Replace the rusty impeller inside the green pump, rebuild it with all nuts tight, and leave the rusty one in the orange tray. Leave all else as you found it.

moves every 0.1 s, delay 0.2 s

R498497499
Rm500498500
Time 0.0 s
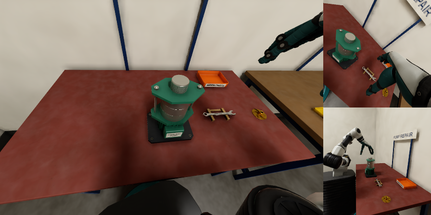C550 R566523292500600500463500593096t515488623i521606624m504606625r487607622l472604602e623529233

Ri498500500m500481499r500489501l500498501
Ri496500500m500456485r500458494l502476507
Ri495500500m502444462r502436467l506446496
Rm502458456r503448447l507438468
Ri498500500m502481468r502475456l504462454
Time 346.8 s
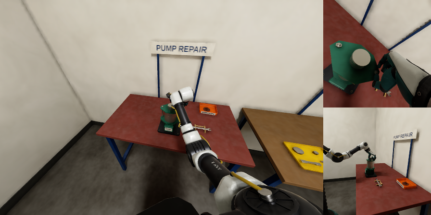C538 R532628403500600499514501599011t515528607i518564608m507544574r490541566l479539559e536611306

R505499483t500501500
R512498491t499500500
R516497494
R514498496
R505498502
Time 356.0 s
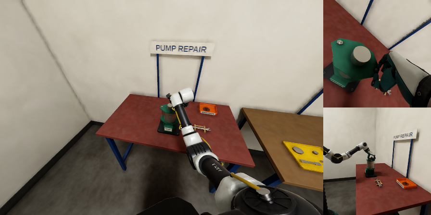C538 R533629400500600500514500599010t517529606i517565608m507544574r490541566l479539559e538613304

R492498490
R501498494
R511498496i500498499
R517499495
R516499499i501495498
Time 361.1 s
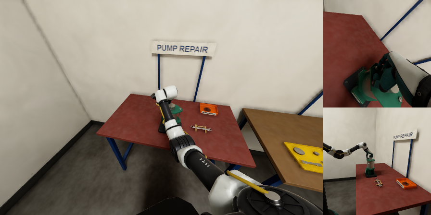C538 R504629408500600499484501599010t517529606i518564608m507544574r490541566l479539559e521602310

R482498498i500501500
R481498497501500501500
R487498489t504502499
R497499481
R508499484
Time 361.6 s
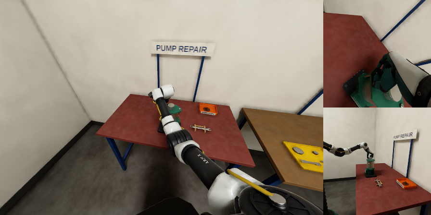C538 R498628410500600500484500599011t516528607i518564608m507544574r490541566l479539559e516601310

R513497493t499500500
R516497499
R517498500
R511498504
R504498508
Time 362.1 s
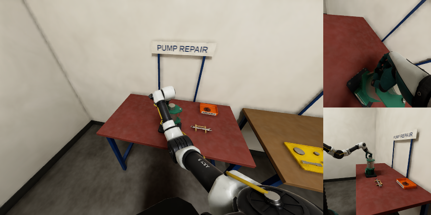C538 R501629405499600500483500599010t517530606i519565608m507544574r490541566l479539559e521606307

R503498508
R504498505i498501501
Ri499500500
hold
hold
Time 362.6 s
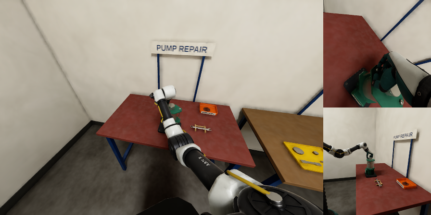C538 R502629408500600500484500599010t517530606i518564607m507544574r490541566l479539559e518603309

R497498498
hold
R499498498
R499498499
R498498499
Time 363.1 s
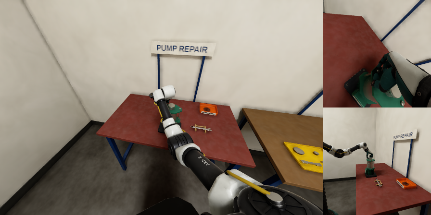C538 R501629408500600500484500599010t517530606i518564607m507544574r490541566l479539559e519603309

hold
hold
R499498498
R499498498500498500500
R500498499500492500500
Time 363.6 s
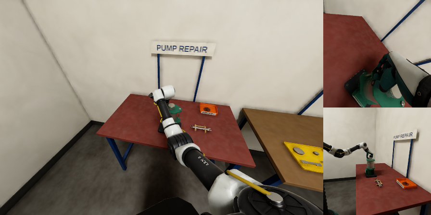C538 R501629408500600500484500599010t517530606i518564607m507544574r490541566l479539559e518603309

R500498499500487500500
R500498499500485500500
R499498499500486500500
R499498499500488500500
R500498499500491500500
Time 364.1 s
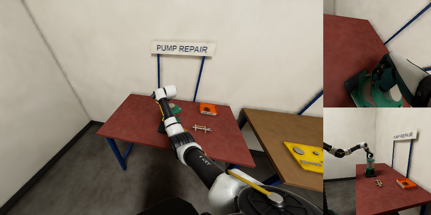C538 R500629408500600500468500595010t517530606i518564607m507544574r490541566l479539559e521602310

hold
R500498499501498500500
hold
R499498498
hold
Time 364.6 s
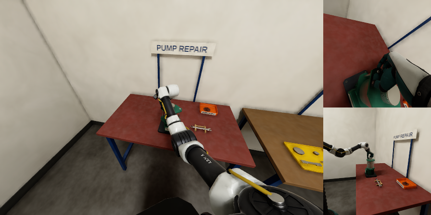C538 R501629408500600500458500591010t517530606i518564607m507544574r490541566l479539559e522601311

Rt500504500i500496500
Rt500505500
Ri500495500
Rt501500500i500495500
Rt500497500i500495500
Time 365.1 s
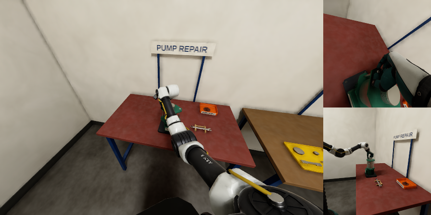C538 R501629408500600500458500591005t517533607i518561608m507544574r490541566l479539559e522601311

Ri500495500
Rt501508496i502492496m500500499r500500499l500500499
Rt503520489i504484488m500500497r500500497l500500497
Rt504528482i506478480
Ri505477480m500500497r500500497
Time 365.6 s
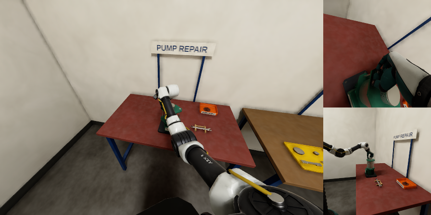C538 R501628408500600500458500591003t518532606i519556608m507544573r490541566l479539559e522601311

R500498499500501500500t503527481i506475479m500500497r500500497l501501498
R499499499500505500500m500500497l501501498
R499499499500511500500i506474478m500500497r500500497l501501498
R499499498500515500500t504527481m500500497r500500497l500500498
R500499498500516500500
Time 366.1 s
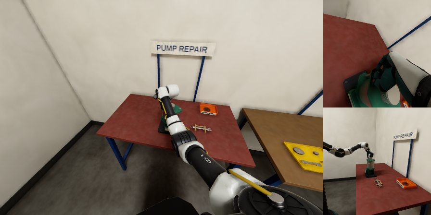C538 R501628408500600500462500593002t517534607i519557609m507544568r490541561l479540555e521602311

R500499498500516500500m500500497r500501497l500500498
R500499498500516499500
R500499498500516499500
R500499498500515500500m500501498r499501499l500501499
R500499498500512500500
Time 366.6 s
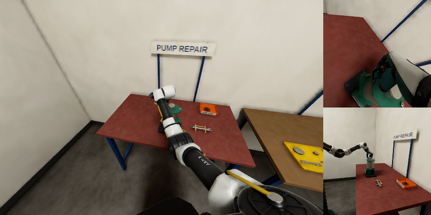C538 R501628408500600500488500599001t516535607i519558609m507544564r491541557l479540552e517602309

R500499498500509500500
R500499498500506500500r500501499
R500499497500505500500
R500499497500505500500
R500499497500506499500
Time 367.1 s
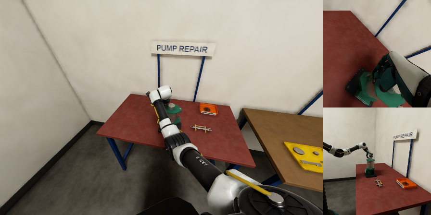C538 R501628408499600500504500600002t516535607i519558609m507545563r490542556l478541551e515602308

R500499497500509499500
R500499497500513500500
R500499497500515500500
R500499497500515500500
R500499497500513500500
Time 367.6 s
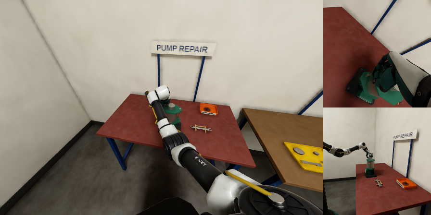C538 R501628408500600500519500598002t516535607i519558609m507545563r490543556l478541551e513601308

R500499496500509500500
R500499496500506500500
R500499496500505500500
R500499496500506500500
R500499496499506500500
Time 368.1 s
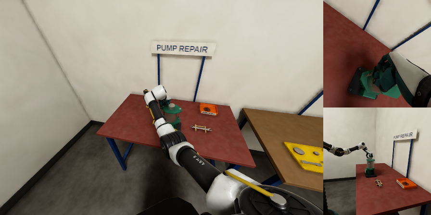C538 R501628408500600500535500594002t516535607i519558609m507545563r490543556l478541551e511599308

hold
hold
R500499496
hold
hold
R500498498500500500500
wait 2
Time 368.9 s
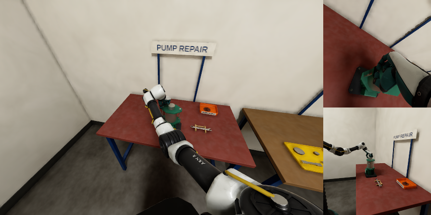C539 R501628408500600500540500592002t516535607i519558609m507545563r490543556l478541551e510598308

hold
hold
R500498498
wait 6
Rt506523484i505476481
Rt503511494i502489493
Rt500499500i500501500
Rt500497500i500503500
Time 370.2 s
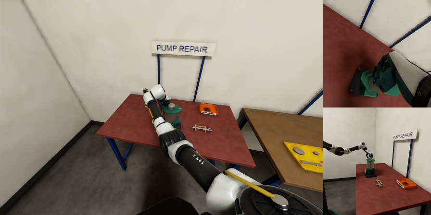C538 R501628408500600500540500592002t516535607i519558609m507545563r490543556l478541551e510598309

Rt499495500i499505500
R499498499t500492500i498508499m500499504r500500503l500499502
Rt501496500i499506499m500499506r500499504l500498505
Rt501499500i499503499r500498507
Rt501501500i500499500m499500506
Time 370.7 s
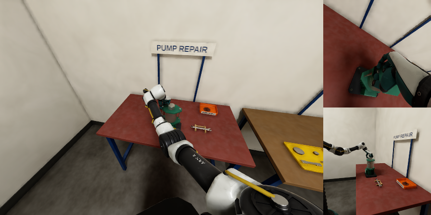C538 R501628408499600500540500592012t516528607i518565608m507544566r490542558l478540553e510597309

Rm499500505r500501503l500500502
Ri500499500m500500505r500500502
Rm500500502r500500502l501500502
Rm500500502r500499503
Rr500500502l501500502
Rr500499501
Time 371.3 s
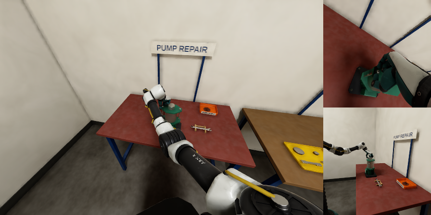C538 R501628408499600500540500592010t517529607i518565608m506544574r490541566l479539558e510597309

hold
R501498498
hold
hold
R500498499
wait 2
R500499497500493499500
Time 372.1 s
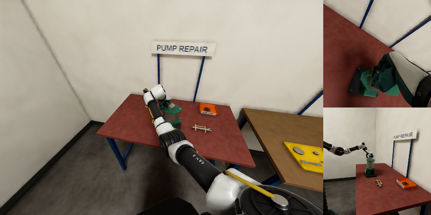C538 R501628408499600500540500592010t517529607i518565608m506544574r490540566l479539559e510598309

R500499497500486499500
R500499497500481500500
R500498498500479501500
R499498499500478500500
R499498499500478500500
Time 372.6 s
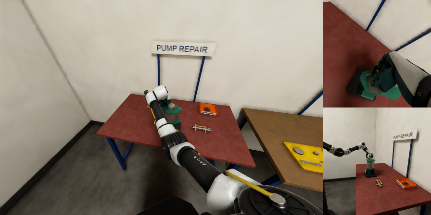C538 R501629408500600500519500598010t517529607i518565608m506544574r490540566l479539559e513601308

R499498499500479500500
R500499499500479501500
R500498499500479501500
R499498499500478500500
R499498499500478500500
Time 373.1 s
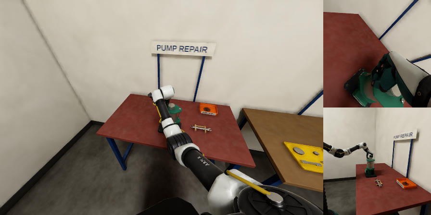C538 R501629408500600500483500599010t517529607i518565608m506544574r490540566l479539559e519603309

R499498499500479500500
R500498499500479501500
R500498499500479500500
R500498499500479500500
R499498498500480500500
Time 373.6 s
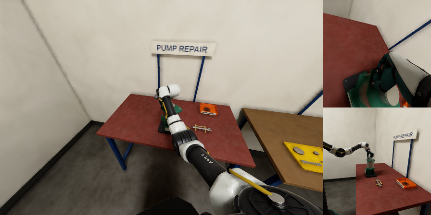C538 R501629408500600500449500586010t517529607i518565608m506544574r490540566l479539559e524600312

R499498498500483501500
R500498499500486501500
hold
R500498498500497500500
hold
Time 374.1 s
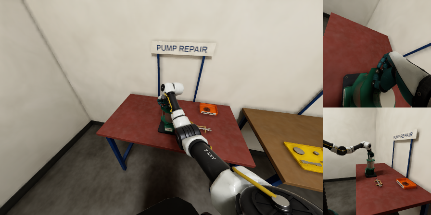C538 R501628408500600500428500570011t517529607i518565608m506544574r490540566l479539559e527595315

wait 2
Rt500505500i500495500
hold
Ri500495500
Ri501495500
Ri501495500
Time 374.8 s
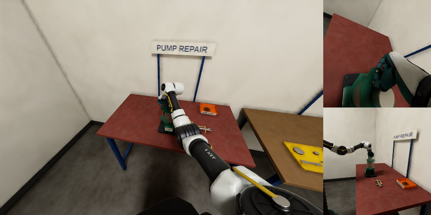C538 R501628408500600500428500570005t517533607i518561608m506544574r490540566l479539559e527595315

Rt500497500i500499500
Rt501508495i501491494m500500498r500501498l500500499
Rt503519488i504482487m500500497r500500497l500500497
Rt504526483i506476481m500500497
Rm500500497r500500497
R499498498501503500500t504526482i506474480m500500497r500500497l501501498
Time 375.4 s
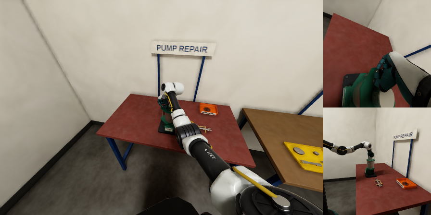C538 R501628408500600500428500570002t517534606i518558608m506544572r490540564l479539557e527595315

R499499498500508500500m500500497r500500497l501501498
R499499498500513500500i506474479m500500497r500500497l501501498
R499499498500515500500m500500497r500500497l500500498
R500499498501516500500
R500499499500516500500m500500497r500501498l500500498
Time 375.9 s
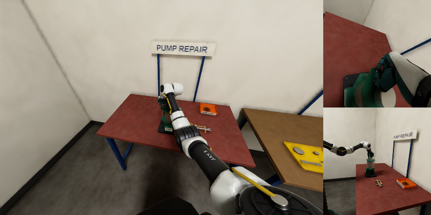C538 R501628408500600500439500579001t517535606i519559608m506544567r491540559l479540554e526598314

R500499498500516499500
R500499498500516499500
R500499498500516499500m500501498r499501499l500501499
R500499498500516500500
R500499498500514500500
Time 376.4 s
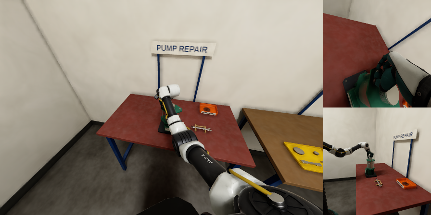C538 R501628408500600500461500592001t516535606i519559609m506544564r490541557l479541552e523602311

R500498498500499500500i506473478r500501499l500501499
hold
hold
hold
hold
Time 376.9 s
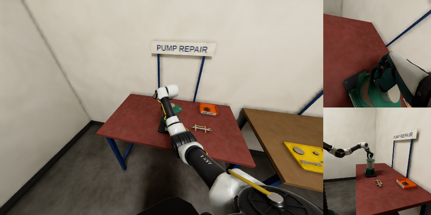C538 R501628408500600500465500594001t517536606i519559609m506545563r490542556l478542551e522602310

R499498498500507500500
R499498498500513500500
R499498498500517500500
R500498498501516500500
R500498498501511500500
hold
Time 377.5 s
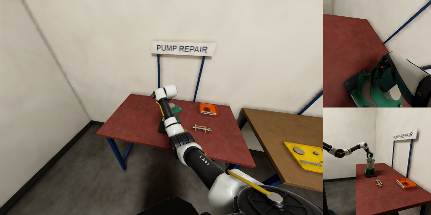C538 R501628408499600500480500598002t515535607i519559609m506545563r490542556l478542551e519603309

hold
hold
Rt504514492i502484490
Rt499500500i500499500
Rt499498500i499502500
Rt499495500i498505500
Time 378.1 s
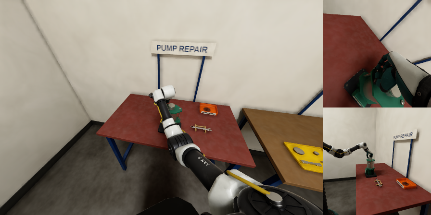C538 R501628408499600500487500599002t515535607i520559609m506545563r490542556l478542551e519603308

Rt501492501i499507499m500499503r500499502l500499501
Rt503495500i499506499m500499507r500497503l501498505
Rm500498507r500499506l500498503
Ri499500499m500500507r500499504l501498506
Rt501501500m500500505r500500503
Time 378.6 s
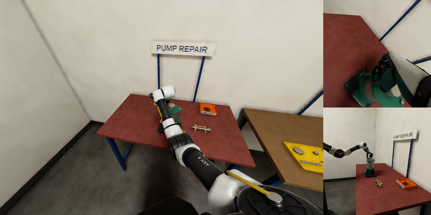C538 R501628408499600500487500599011t516529607i518566608m506544568r490540559l478541554e518603308

Ri500498500r500500502l501499504
Rr500500502l500500502
Rm500500501r500500502
Rr500500502l500500501
R499496499r500500502
R500485499
R501471498
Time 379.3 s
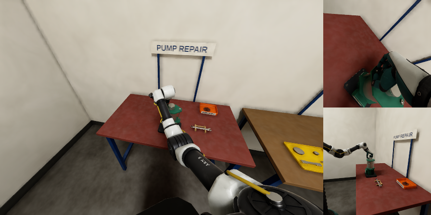C538 R501628408499600500487500599009t517530607i518565608m506543574r490540565l479539559e518603308

R507457497500498499500
R515453495499495499500
R528455493500491500500
R537465490500489500500
R546482488500488500500
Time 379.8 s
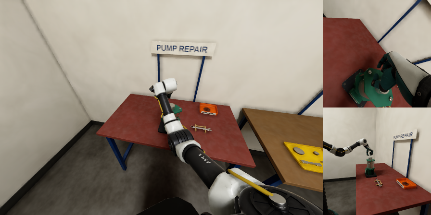C538 R505613407500600500483500599009t517530607i518565608m506543574r490540566l479539560e522598313

R547500488499487500500
R542518489499488500500
R533527491500489500500
R523531493500491500500
R516528495500494500500
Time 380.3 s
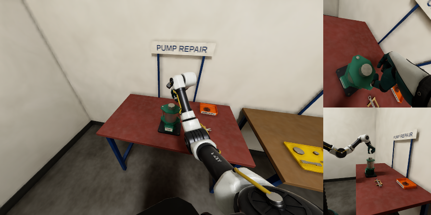C538 R526611403500600500464500593009t517530607i518565608m506543574r490540566l479539560e542603311

R511522496500496500500
R508516496
R505508497500499500500
hold
hold
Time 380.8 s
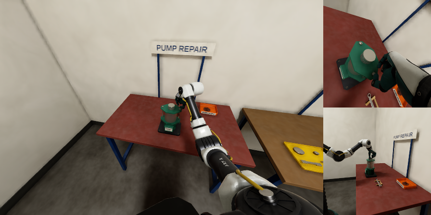C538 R533623401500600500456500590009t517530607i518565608m506543574r490540566l479539560e550607307

hold
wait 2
R499504499500498500500
R499510499
R500513498500498500500
R500509498501498500500
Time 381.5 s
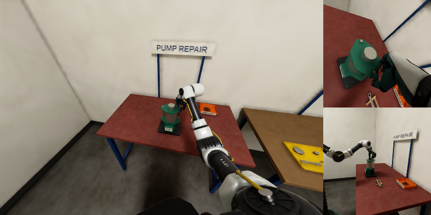C538 R533626401500600499454501589009t517530607i518565608m506543574r490540566l479539560e550607307

R500504498
hold
R499498499500500500500
hold
hold
Rt500505500i500495500
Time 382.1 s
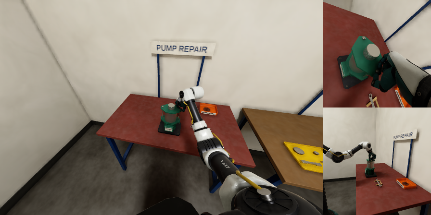C538 R533628401500600500453500588009t517530607i518565608m506543574r490540566l479539560e551608306

hold
Ri500495500
Rt501500500i501495500
Rt501497500i501495500
Rt500498499i500499499
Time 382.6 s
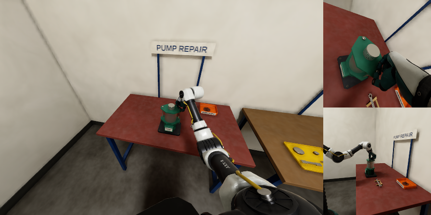C538 R533628401500600500453500588003t517533607i518560608m506543574r490540566l479539560e551608306

Rt501509495i502491494m500500499r500500499l500500499
Rt502520488i504482487m500500497r500500497l501500497
Rt503526483i505477481
Ri505476481m500500497r500500497
R499498498500503500500t504526482i506475480m500500497r500500497l501500497
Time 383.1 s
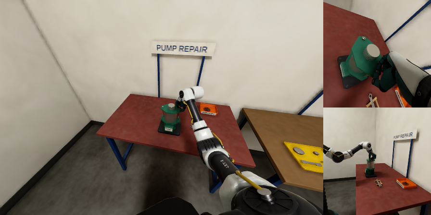C538 R533628401500600500453500588002t518534606i519558608m506543572r490540564l479539558e551608306

R499498498500509500500i506474479m500500497
R499499498500514500500m500500497r500500497
R500499498500515500500m500500497r500500497l500500498
R500499498500515500500
R500499498500516500500m500500497r500501498l500501498
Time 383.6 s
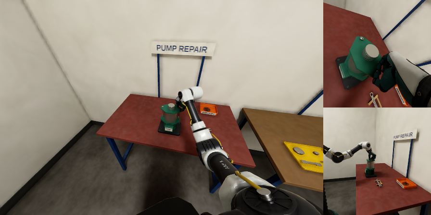C538 R533628401500600500464500593001t516535607i519558608m506543568r490540560l480539554e549610305

R500498499500499500500
hold
Rm500501498r499501499l500501499
hold
hold
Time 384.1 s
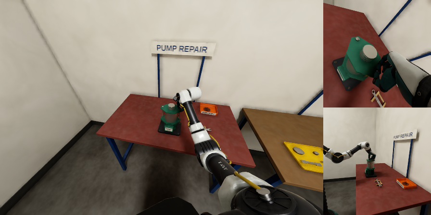C538 R533628401499600500470500595001t517535607i519558609m506543564r491540558l479540552e548610305

R499498498500507500500m500501499r500501499l500501499
R499498498500513500500
R500498498501517500500
R500498498501516500500r500502499
R500498498500511500500
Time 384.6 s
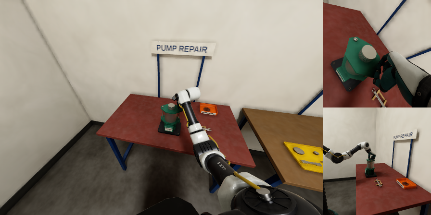C538 R533628401499600500482500598002t516535607i519558609m506545562r490542556l478542551e546611304

hold
R500498498500502499500
hold
hold
hold
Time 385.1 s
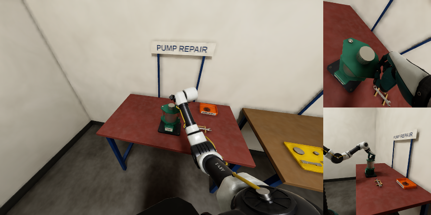C538 R533628401500600500492500600002t515535607i519558609m506545562r490543555l478542551e544612304

Rt504514491i503484490
Rt500499500i500499500
Rt500498500i500502500
Rt500496500i500505500
Rt501493500i499508499m500499503r500499502l500499501
Rt502496500i499506499m500499506r500496503l500498505
Ri499502499r500499505l500499504
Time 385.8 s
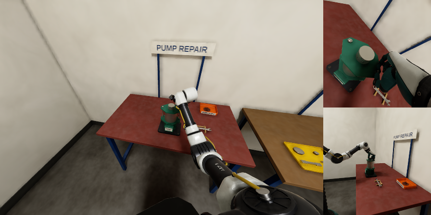C538 R533628401500600500493500600008t515531607i518563609m506545563r490543556l478541551e544612304

Rt502500500m500500506r500499504l501498504
R499498499m500500506r500500507l501499504
Rt501500500r500499505l501499504
Rm500500503r500500504
hold
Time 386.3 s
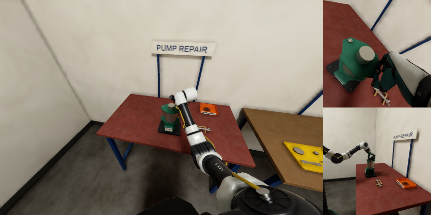C538 R533628401500600500493500600011t517529606i517565608m506544572r490540564l479539558e544612304

Rl500500501
R500496498t499494500i499506500m500500501
R502484496t498485505i498517506
R506471492t498481513i497525516
R514460483500501500500t499474517i499533515
R521457475500503500500t502472511
R527461469500506500500t501481504i501512500
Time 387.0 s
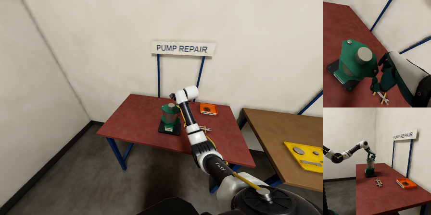C538 R535622399500600500493500600038t516513616i514587621m506544574r490541566l479539560e547611305

R528467468500507500500t499491499
R526474470499507500500t498497499
R522478474499506500500
R517483480499504500500
R512488485
